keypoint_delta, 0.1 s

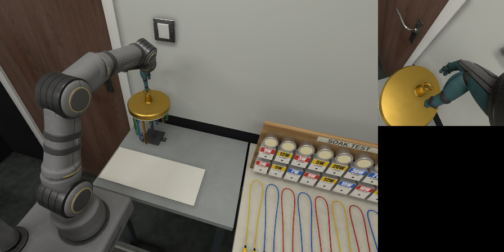R -162 531 801, 0 100 0, -11 0 99, 74, tips 13 -3 104, 20 81 105, 5 85 105. Base. Camera 847, 1 69 72, 100 -1 0

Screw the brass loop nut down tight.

R498508500499501524502501476t500513500i500486500m500487500 B500500500
